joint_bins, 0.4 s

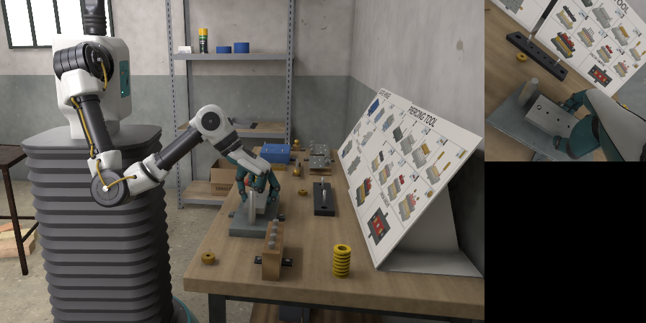R joints 16 18 118 12 -94 15, 483 -312 54, -1 1 -100, 99 -14 -1, 44, tips 15 22 124, 24 81 125, 7 80 125, -10 43 56, -22 42 51. Torso joints 333. Base. Camera 471 -1196 411, -2 96 -28, 100 2 -1

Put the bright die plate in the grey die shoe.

124 127 126 127 135 128 77 128 128 128 128 128 128 128 128 128 128 128 128 128 128 128 128 128 128 128
